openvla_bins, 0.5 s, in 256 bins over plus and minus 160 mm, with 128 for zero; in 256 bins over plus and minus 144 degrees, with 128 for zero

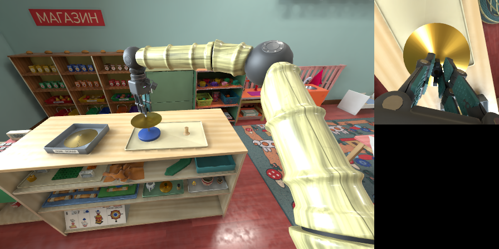R -213 -79 693, 0 82 57, -56 47 -68, 18. Base. Camera 500, 0 -82 -57

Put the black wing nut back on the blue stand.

128 136 134 128 128 128 0 128 128 128
